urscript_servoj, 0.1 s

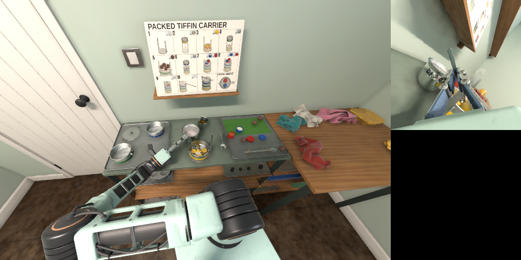R joints -82 89 -45 106 -34 64 92, 447 13 113, 40 -90 18, -54 -8 84, 8. Torso joints 354. Base. Head -20 48. Camera -6 108 688, 63 -23 -74, -34 -94 0
servoj([-1.4395, 1.5519, -0.7787, 1.8466, -0.5933, 1.1107, 1.6084])
rq_move(240)
set_torso([0.354])
set_base([0.000, 0.000, 0.0000])
set_head([-0.3491, 0.8386])

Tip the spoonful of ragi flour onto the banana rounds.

rq_move(248)
